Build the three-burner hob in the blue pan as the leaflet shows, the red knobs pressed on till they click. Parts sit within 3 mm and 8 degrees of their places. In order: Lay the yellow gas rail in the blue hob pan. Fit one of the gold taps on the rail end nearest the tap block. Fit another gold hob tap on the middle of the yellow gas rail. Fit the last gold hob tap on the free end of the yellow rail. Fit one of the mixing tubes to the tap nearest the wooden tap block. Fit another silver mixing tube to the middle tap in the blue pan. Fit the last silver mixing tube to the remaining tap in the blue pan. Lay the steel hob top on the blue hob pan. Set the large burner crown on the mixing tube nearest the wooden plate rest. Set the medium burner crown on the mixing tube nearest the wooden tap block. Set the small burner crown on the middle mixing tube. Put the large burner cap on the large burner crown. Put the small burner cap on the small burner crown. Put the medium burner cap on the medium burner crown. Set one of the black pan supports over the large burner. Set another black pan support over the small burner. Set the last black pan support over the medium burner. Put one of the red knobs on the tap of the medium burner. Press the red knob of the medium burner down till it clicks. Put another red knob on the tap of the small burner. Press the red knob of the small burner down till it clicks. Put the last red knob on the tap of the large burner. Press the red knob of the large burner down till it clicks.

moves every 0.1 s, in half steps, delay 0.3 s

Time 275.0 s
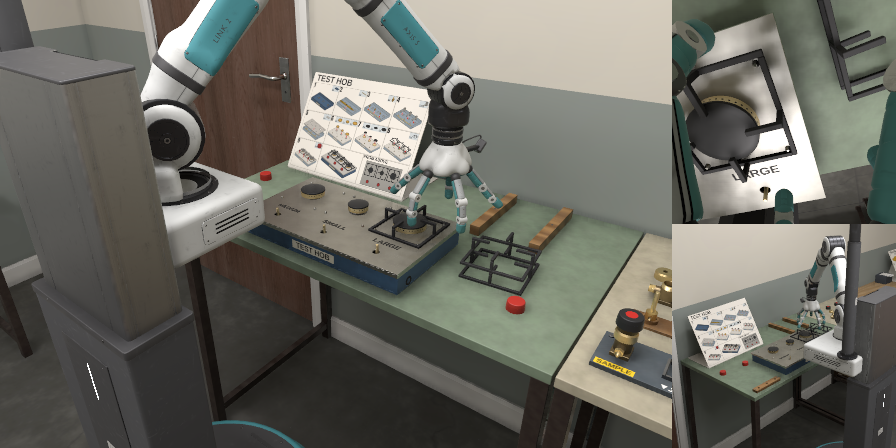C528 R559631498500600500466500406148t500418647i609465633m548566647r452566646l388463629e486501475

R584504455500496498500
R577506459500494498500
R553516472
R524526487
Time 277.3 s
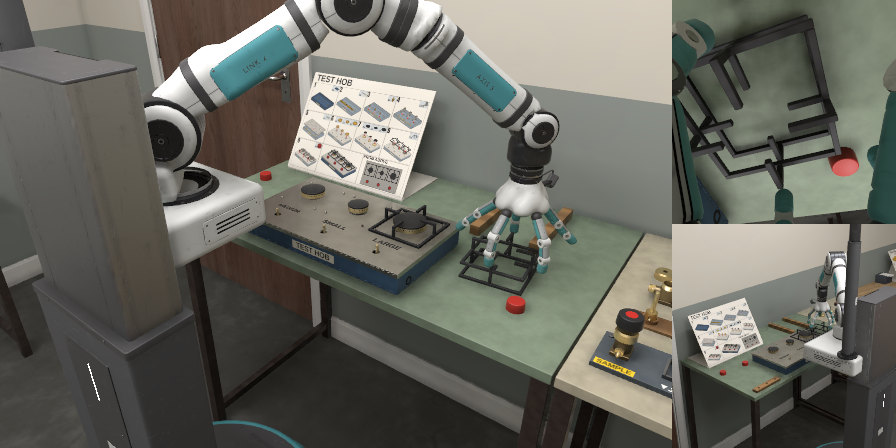C528 R591645482500600500473500404148t500418647i609465633m548566647r452566646l388463629e508524470

Rt500506500m497496500r504495500
Rt500509500m495493500r505492500
Rt500510500m494492500r506491500
Rt500502500m493491500r506491500
Rt500495500m493491500r500499501
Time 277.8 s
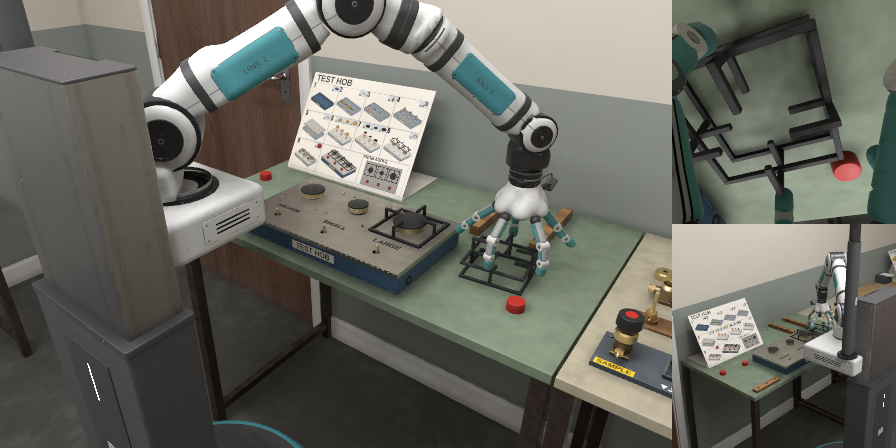C528 R591646482500600500473500404143t500421647i609465633m547565647r454564646l388463629e508525470

Rt500500501i503499497m500500501r502496501l501500501
Rt500507502i501500499m500500501r503495502l505502505
Rt500509502i497501503m499499501r505492501l506502505
Rt500509501i495502504m496495500r507490501l506502505
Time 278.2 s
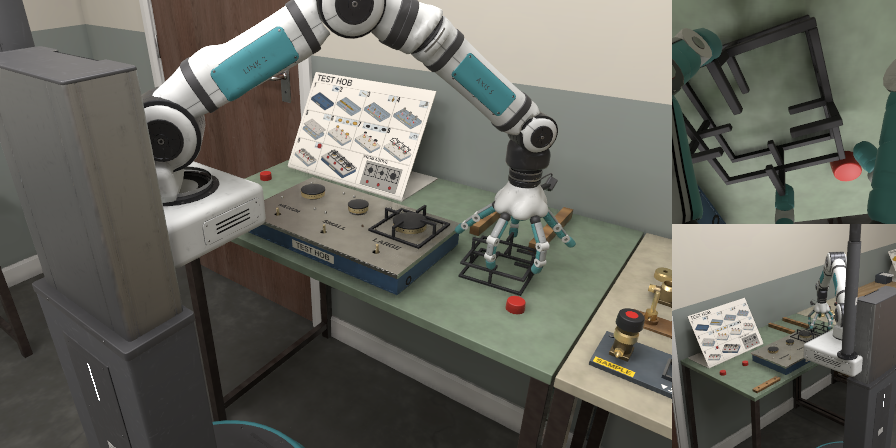C528 R591646482500600500473500404129t500423646i609465633m539554647r457560646l388463629e508525470

Rt500509500i494502504r507489500l506502505
Rt500509500i495501503r506488500l506502505
Ri494502504l506502504
R498494500i493502504r504488501l506502504
